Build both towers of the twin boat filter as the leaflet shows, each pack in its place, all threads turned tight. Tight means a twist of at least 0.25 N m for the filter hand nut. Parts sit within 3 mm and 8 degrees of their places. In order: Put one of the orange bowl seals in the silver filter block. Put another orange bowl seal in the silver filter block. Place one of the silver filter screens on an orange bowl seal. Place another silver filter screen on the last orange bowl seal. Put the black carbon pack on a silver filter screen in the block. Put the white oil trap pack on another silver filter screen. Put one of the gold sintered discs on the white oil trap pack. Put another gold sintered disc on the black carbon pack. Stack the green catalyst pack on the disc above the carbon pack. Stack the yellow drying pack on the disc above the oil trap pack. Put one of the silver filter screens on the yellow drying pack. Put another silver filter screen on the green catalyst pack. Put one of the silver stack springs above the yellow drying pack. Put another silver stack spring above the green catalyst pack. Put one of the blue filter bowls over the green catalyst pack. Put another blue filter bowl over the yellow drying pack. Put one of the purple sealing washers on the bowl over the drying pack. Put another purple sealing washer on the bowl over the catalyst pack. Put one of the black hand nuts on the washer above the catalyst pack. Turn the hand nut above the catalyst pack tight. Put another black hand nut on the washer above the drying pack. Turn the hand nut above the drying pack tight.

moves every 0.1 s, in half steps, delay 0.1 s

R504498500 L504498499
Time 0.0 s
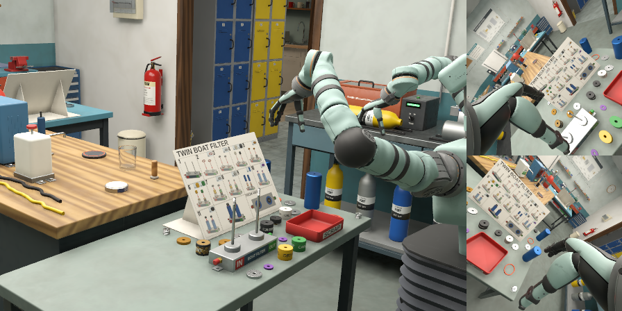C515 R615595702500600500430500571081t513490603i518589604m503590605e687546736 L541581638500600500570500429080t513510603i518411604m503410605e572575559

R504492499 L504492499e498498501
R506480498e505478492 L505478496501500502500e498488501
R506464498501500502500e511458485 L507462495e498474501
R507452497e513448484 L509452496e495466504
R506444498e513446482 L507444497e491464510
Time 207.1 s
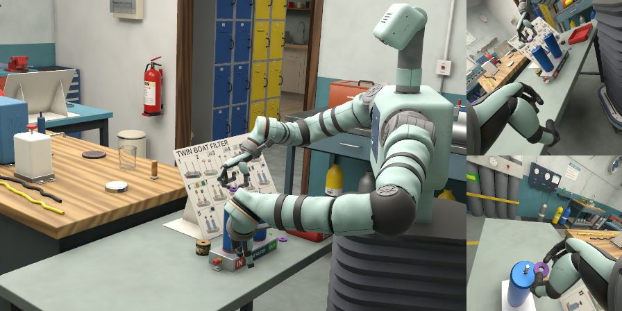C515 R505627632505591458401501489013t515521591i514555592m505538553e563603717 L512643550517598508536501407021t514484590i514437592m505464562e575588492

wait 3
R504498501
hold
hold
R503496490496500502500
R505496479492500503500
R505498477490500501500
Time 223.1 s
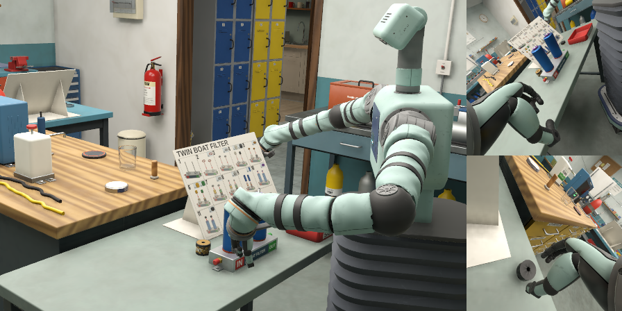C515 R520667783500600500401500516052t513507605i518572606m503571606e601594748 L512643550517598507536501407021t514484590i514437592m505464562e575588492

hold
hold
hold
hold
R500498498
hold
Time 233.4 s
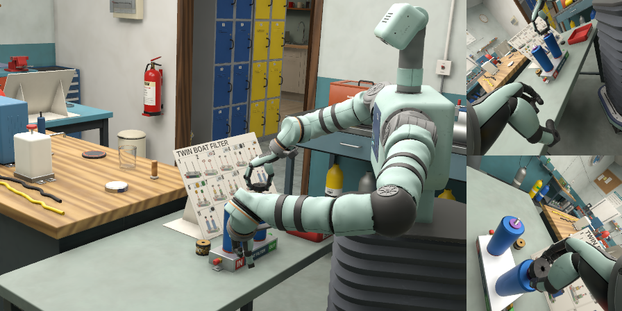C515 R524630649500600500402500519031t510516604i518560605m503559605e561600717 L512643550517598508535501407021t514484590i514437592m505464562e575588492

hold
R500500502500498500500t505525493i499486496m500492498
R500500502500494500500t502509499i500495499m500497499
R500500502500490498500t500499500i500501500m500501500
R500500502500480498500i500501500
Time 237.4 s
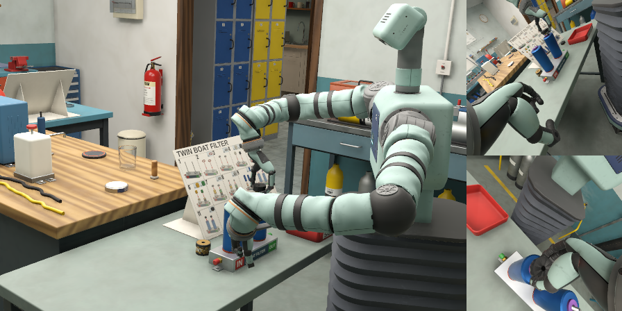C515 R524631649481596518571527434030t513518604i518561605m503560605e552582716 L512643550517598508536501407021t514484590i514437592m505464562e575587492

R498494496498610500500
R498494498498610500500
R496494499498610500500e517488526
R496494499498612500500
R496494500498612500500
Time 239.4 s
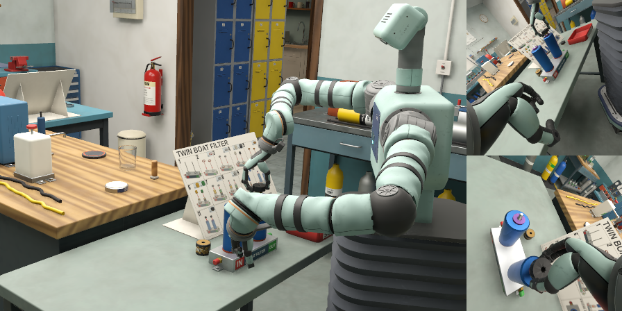C515 R524630649526596495405526517034t511515605i519562605m504561606e553568719 L512643550517598508536501407021t514484590i514437592m505464562e575588492

R502496500500408500500t500496499i500506499m500505499
R502498502500392500500t501495499i499507500m500506499
R504500501500388500500t502497500i499504500m500504500
R506498499500386500500t502500500i499500500m500501500e514530512
R506498499500388500500
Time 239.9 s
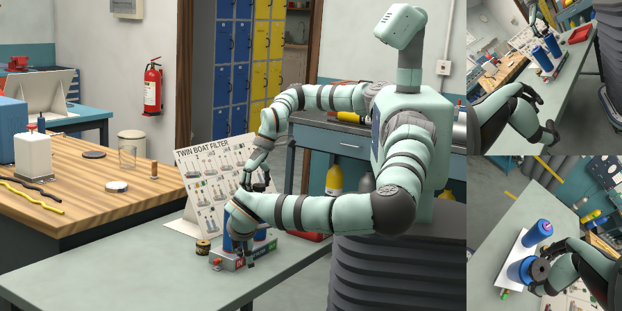C515 R524630649521597515422526443046t511510604i518568605m504568605e558575725 L512643550517598508536501407021t514484590i514437592m505464562e575588492

R506498499500388500500
R506498499500388500500t500501500
R506498501500388500500
R506498501500388500500e480518466
R506498503500388500500
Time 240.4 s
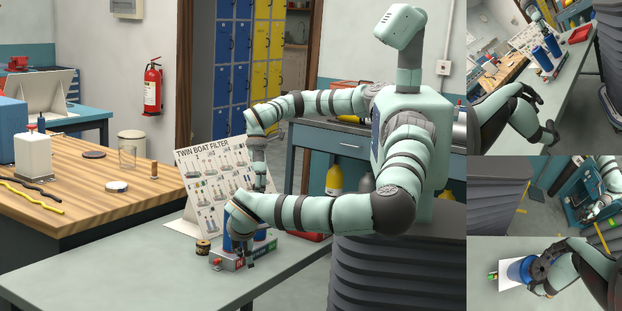C515 R524630649497596526512526404044t512511604i518567605m504567605e556580722 L512643550517598508536501407021t514484590i514437592m505464562e575588492

R506498503500390500500
R504496503500390500500
R505496505502388502500
R505498507502388502500
R503498508502388502500
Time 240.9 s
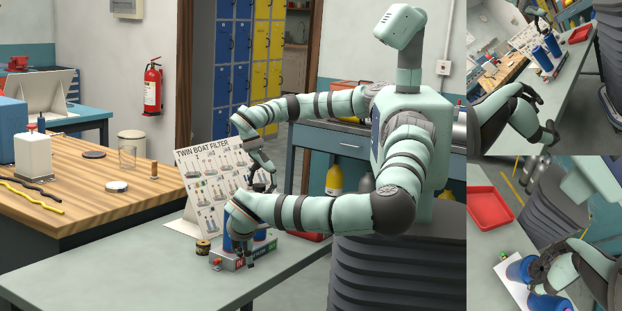C515 R525630649476597509589526463044t512511604i518567605m504567605e550581712 L512643550517598508536501407021t514484590i514437592m505464562e575588492

R501496506502388502500
R501498506502396502500e489502473
R502498504502436502500
R502498504502478502500
hold
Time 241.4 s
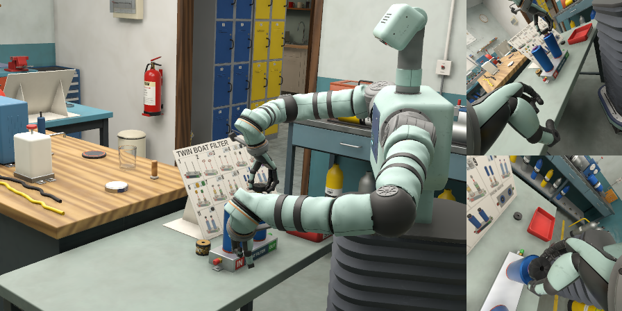C515 R525630649478597486584526548044t512511604i518567605m504567605e547580706 L512643550517598508536501407021t514484590i514437592m505464562e575588492

hold
R502496502500504500500t500503500i500498500m500498500
R502496500500506500500t500508500i500492500m500492500
R502498502500510500500t500506500i500494500m500494500
R502498502500520500500t501508500m500498500
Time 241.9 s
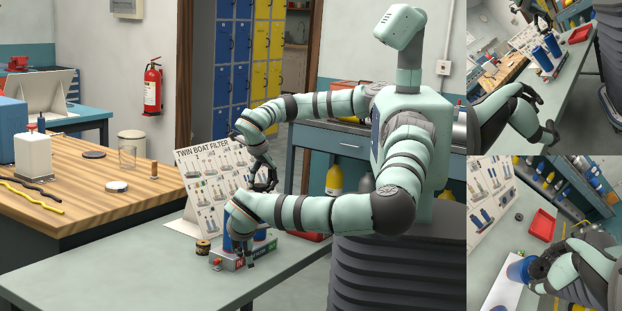C515 R525630649478597487584526548038t512514604i518565605m504565605e547580705 L512643550517598508536501407021t514484590i514437592m505464562e575588492

R502498500500554500500t502519496i499489498m500497499
R502498498500590502500t503529491i499482495m500493497
R504498498500608500500t504529490i499481495m500492497e516510528
R504496498498612500500t504530490i499479494m500489497
R504496498498612500500
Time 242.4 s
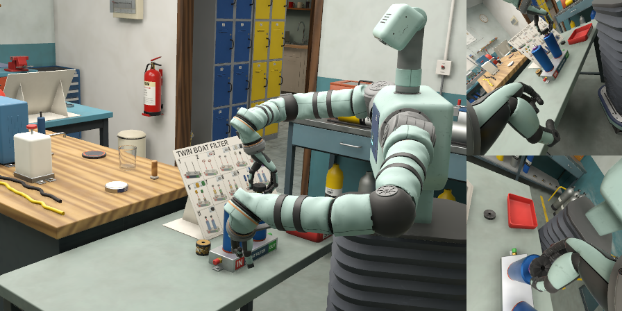C515 R524630649474597503596526491031t512518604i519562605m503562604e549580709 L512643550517598508536501407021t514484590i514437592m505464562e575588492

R504494498498610500500
R502494498500610500500
R500494498498610500500
R498494498498610500500
R498494500498610500500e522494532
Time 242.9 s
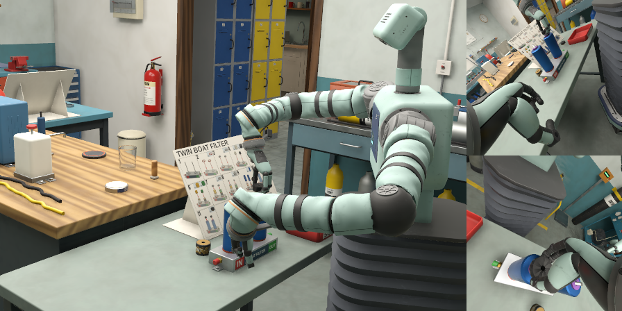C515 R524631649489596525538527412031t512518604i519561605m503561605e555580720 L512643550517598508535501407021t514484590i514437592m505464562e575587492

R498494500498612500500
R498494500498612500500
R498494502498610502500
R498494502498610502500
R498494502498612500500e489482489
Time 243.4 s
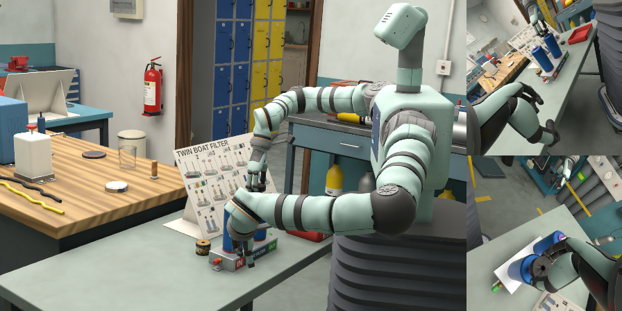C515 R524631649516596522442527423030t512518604i519561605m503560605e558575726 L512643550517598508535501407021t514484590i514437592m505464562e575588492

R499494504498612500500
R499494504498612502500
R500494504500604502500t505530489
R500494504500566502500
hold
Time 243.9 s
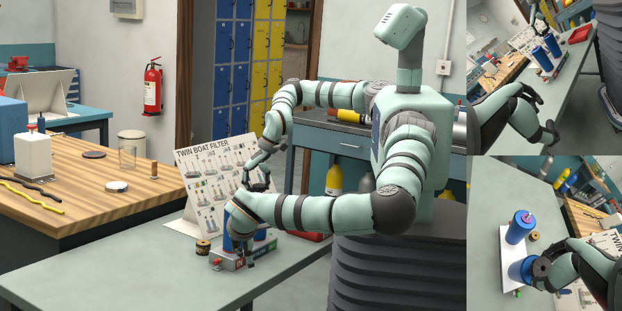C515 R525631649526596497404527511030t511518604i519561605m503560605e553568720 L512643550517598508536501407021t514484590i514437592m505464562e575588492

hold
R499494504502500502500
hold
hold
R498494502500496500500t504524493i498485496m501494498
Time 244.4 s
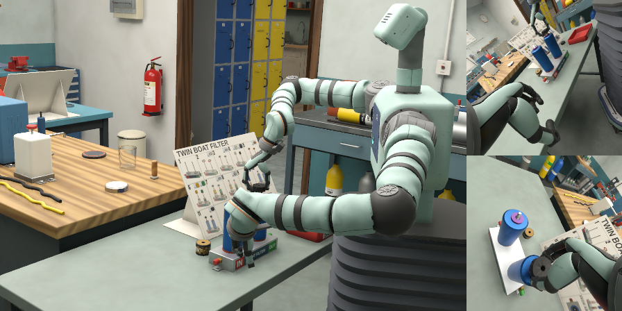C515 R525631649525597494406526521030t512518604i519561605m503560605e552567719 L512643550517598508536501407021t514484590i514437592m505464562e575588492

R498494502500494500500t501508498i499495499m500498499
R500494502502490502500t500499500i500501500m500501500
R500494502502480502500t500499500i501501500m500501500
R500494500500444500500t500499500i501501500m500502500
R502496498500408500500t499500500i500502500m500502500
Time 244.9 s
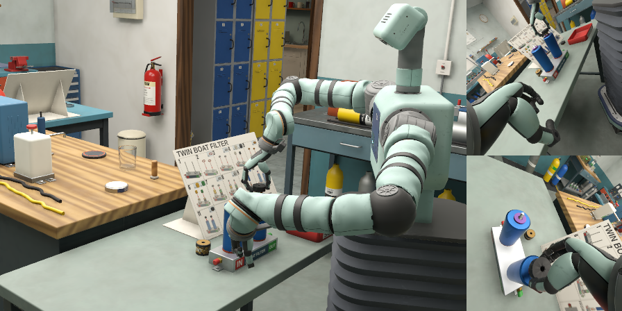C515 R524630649525597497404526512036t513514604i519563605m503562605e553568720 L512643550517598508535501407021t514484590i514437592m505464562e575588492

R504498500500392500500t499496500i500506500m500505500
R504498501500388500500i499505500
R504498500500388500500t500498500i499503500e514530512
R506498497500388498500i499499500
R506498497498388498500t501501500i499499500
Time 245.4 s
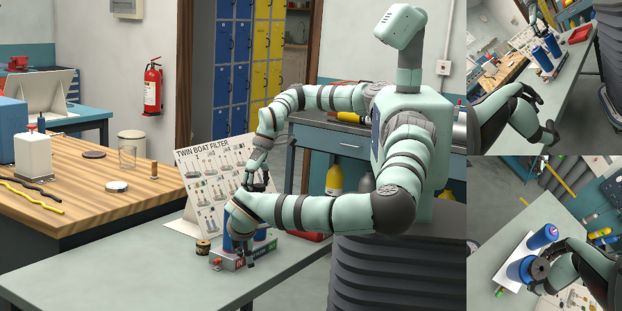C515 R524630649517596520436526428045t512510605i518568605m503567605e558575726 L512643550517598508536501407021t514484590i514437592m505464562e575588492

R506498499498388500500
R506498501500388500500t500501500
R506498501500388500500e480518466
R506498503500388500500
R506498503500388500500
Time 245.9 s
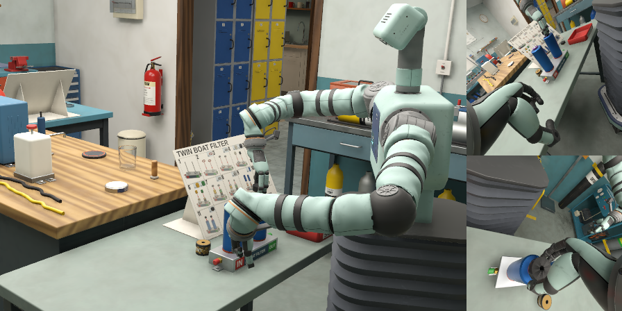C515 R524630649491597524532526409044t513511605i517567605m503567605e555580721 L512643550517598508536501407021t514484590i514437592m505464562e575588492

R504498503502390500500
R505496505502390502500
R505496505502388502500
R503498506502388502500
R503498508502388500500
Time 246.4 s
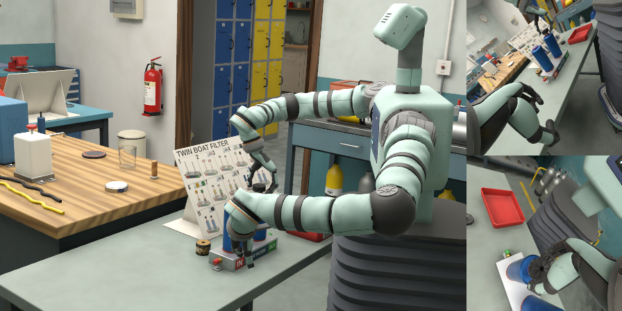C515 R525630649474597504595526483043t513511605i517567605m503567605e549580710 L512643550517598508536501407021t514484590i514437592m505464562e575587492

R503498506502396500500e491502475
R500498504502436502500
hold
hold
Rt500503500i500497500m500497500
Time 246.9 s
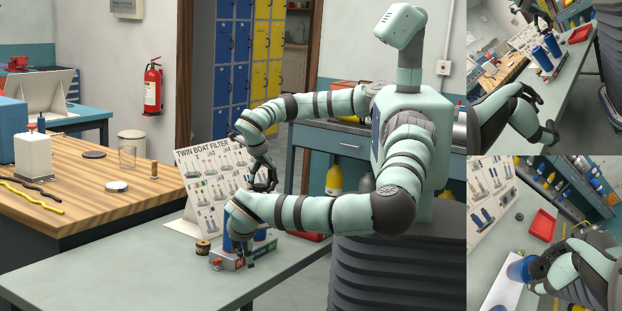C515 R525630649478597487583526549043t513511605i517567605m503567605e547580705 L512643550517598508535501407021t514484590i514437592m505464562e575587492

R504498501500506500500t500508500i500492500m500492500
R504498501500510500500t500503500i500496500m500496500
R502498502500520500500t501508499i500496500
R502496502500556502500t502520495i500489497m501496498
R504496500500592502500t503530490i499482495m501492497
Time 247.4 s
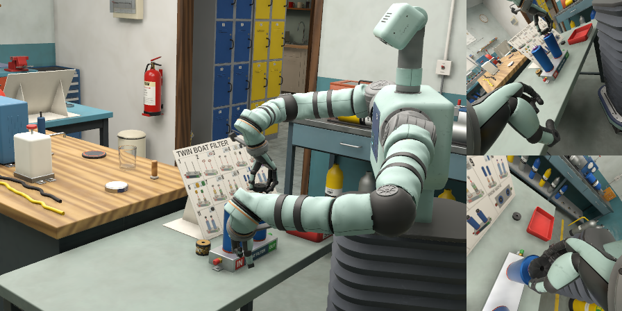C515 R525630649477597489587526542036t512515605i518563605m503563605e547580706 L512643550517598508536501407021t514484590i514437592m505464562e575587492

R504496498498608500500t503526492i499484496
R504494498498612500500t504527491i499483496m500492498e516510532
R504494498498612500500i499482495
R504494498498610500500
R501494496498610500500
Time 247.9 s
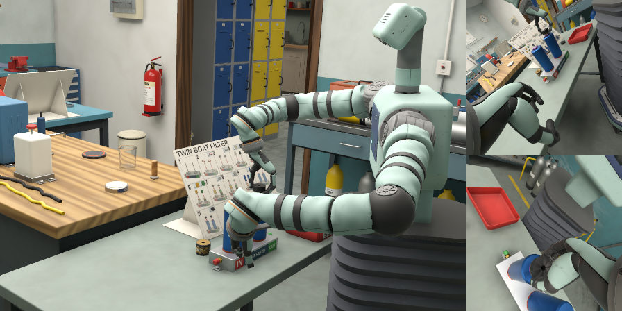C515 R524631649477596514583527451031t512518604i518562605m503561605e551581713 L512643550517598508536501407021t514484590i514437592m505464562e575587492

R500494496498612500500
R500494498498612500500
R500494498498610500500e520492530
R498494500498610500500
R498494500498610500500
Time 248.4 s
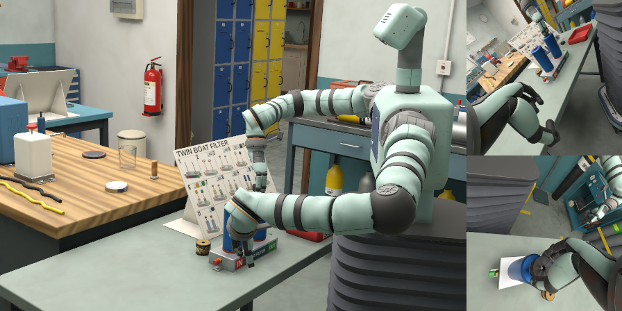C515 R524631649500596527498527404031t512518604i518561605m503561605e557579723 L512643550517598508535501407021t514484590i514437592m505464562e575587492

R498494500498612502500
R498494502498612502500
R498494502498612500500e491482491
R498494502498612500500
R499494504500612502500
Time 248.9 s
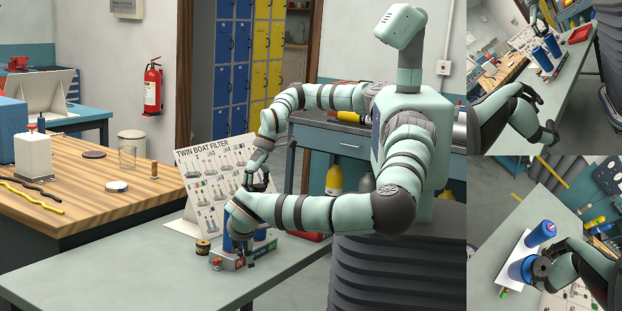C515 R525631649524596513415527454030t512518604i518561605m503561605e557573725 L512643550517598508536501407021t514484590i514437592m505464562e575588492

R499494504500604502500
R499492504502564502500t505527491m500494498
R499492504502522502500
hold
hold
